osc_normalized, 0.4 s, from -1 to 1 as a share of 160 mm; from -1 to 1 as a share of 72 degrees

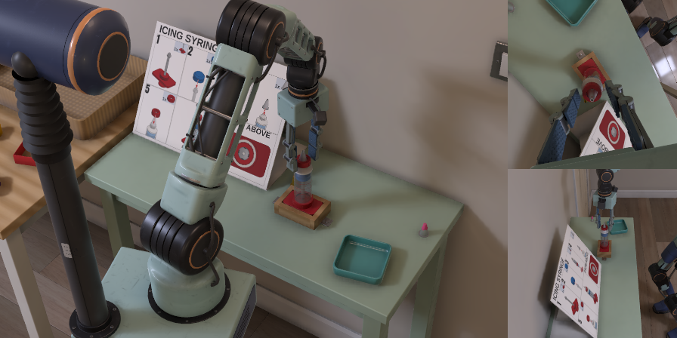R 500 -89 955, 0 0 -100, -82 58 0, 49. Base. Camera -867 -442 2191, 70 24 -67, 29 -95 -3

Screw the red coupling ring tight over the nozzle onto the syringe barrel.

[0.002, -0.001, 0.002, -0.005, 0.002, 0.622, 0.28, 0.000, 0.000, 0.000]
